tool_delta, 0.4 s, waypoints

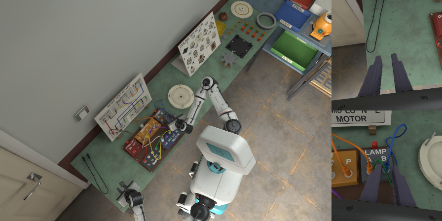R 94 1746 689, -42 71 57, 81 0 59, 23. L -184 1613 191, -39 86 32, 63 0 78, 20. Base. Camera 1825, 4 92 39, 100 -5 0

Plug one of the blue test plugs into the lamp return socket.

R497510437493464490500 L500500500499499500500 B500500500
